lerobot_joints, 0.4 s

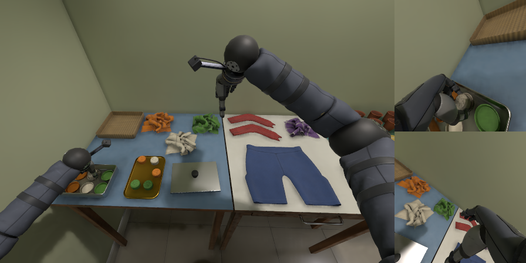R joints 82 24 -61 95 50 -98 57, 606 -76 323, 0 0 -100, 100 0 0, 96, tips 15 -12 123, 21 106 124, 4 106 125, -13 107 122, -28 104 102. L joints 15 50 -21 99 16 -84 75, 514 459 27, 0 0 -100, -59 -81 0, 20, tips 15 -21 125, 15 -69 125, 6 -44 66, -10 -41 59, -22 -40 54. Torso joints 717. Base. Head 0 43. Camera 133 1 634, 73 1 -68, 1 -100 0
{"right_j1.pos": 81.9, "right_j2.pos": 23.8, "right_j3.pos": -61.1, "right_j4.pos": 94.9, "right_j5.pos": 49.9, "right_j6.pos": -98.4, "right_j7.pos": 57.3, "right_grip.pos": 100, "right_thumb_x.pos": 14.9, "right_thumb_y.pos": -12.0, "right_thumb_z.pos": 123.1, "right_index_x.pos": 21.1, "right_index_y.pos": 105.6, "right_index_z.pos": 124.2, "right_middle_x.pos": 3.9, "right_middle_y.pos": 106.3, "right_middle_z.pos": 125.3, "right_ring_x.pos": -12.6, "right_ring_y.pos": 106.7, "right_ring_z.pos": 121.6, "right_little_x.pos": -28.2, "right_little_y.pos": 104.3, "right_little_z.pos": 102.2, "left_j1.pos": 14.8, "left_j2.pos": 50.2, "left_j3.pos": -20.9, "left_j4.pos": 98.7, "left_j5.pos": 16.1, "left_j6.pos": -83.6, "left_j7.pos": 75.0, "left_grip.pos": 21, "left_thumb_x.pos": 15.5, "left_thumb_y.pos": -21.3, "left_thumb_z.pos": 124.7, "left_index_x.pos": 15.4, "left_index_y.pos": -69.2, "left_index_z.pos": 125.5, "left_middle_x.pos": 6.1, "left_middle_y.pos": -43.8, "left_middle_z.pos": 66.1, "left_ring_x.pos": -9.7, "left_ring_y.pos": -40.9, "left_ring_z.pos": 59.4, "left_little_x.pos": -21.5, "left_little_y.pos": -40.0, "left_little_z.pos": 53.7, "t1.pos": 717.4, "forward.pos": 0.0, "left.pos": 0.0, "turn_left.pos": 0.0, "pan.pos": 0.5, "tilt.pos": 43.2}

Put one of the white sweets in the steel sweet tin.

{"right_j1.pos": 81.9, "right_j2.pos": 23.8, "right_j3.pos": -61.2, "right_j4.pos": 94.8, "right_j5.pos": 49.9, "right_j6.pos": -98.4, "right_j7.pos": 57.3, "right_grip.pos": 100, "right_thumb_x.pos": 14.9, "right_thumb_y.pos": -12.0, "right_thumb_z.pos": 123.1, "right_index_x.pos": 21.1, "right_index_y.pos": 105.6, "right_index_z.pos": 124.3, "right_middle_x.pos": 3.9, "right_middle_y.pos": 106.3, "right_middle_z.pos": 125.3, "right_ring_x.pos": -12.6, "right_ring_y.pos": 106.7, "right_ring_z.pos": 121.6, "right_little_x.pos": -28.2, "right_little_y.pos": 104.3, "right_little_z.pos": 102.2, "left_j1.pos": 14.9, "left_j2.pos": 49.8, "left_j3.pos": -20.9, "left_j4.pos": 98.0, "left_j5.pos": 15.8, "left_j6.pos": -83.6, "left_j7.pos": 75.4, "left_grip.pos": 21, "left_thumb_x.pos": 15.4, "left_thumb_y.pos": -19.7, "left_thumb_z.pos": 124.6, "left_index_x.pos": 15.3, "left_index_y.pos": -69.6, "left_index_z.pos": 125.4, "left_middle_x.pos": 6.1, "left_middle_y.pos": -43.8, "left_middle_z.pos": 66.0, "left_ring_x.pos": -9.8, "left_ring_y.pos": -41.0, "left_ring_z.pos": 59.3, "left_little_x.pos": -21.2, "left_little_y.pos": -40.1, "left_little_z.pos": 53.5, "t1.pos": 717.4, "forward.pos": 0.0, "left.pos": 0.0, "turn_left.pos": 0.0, "pan.pos": 0.5, "tilt.pos": 43.2}
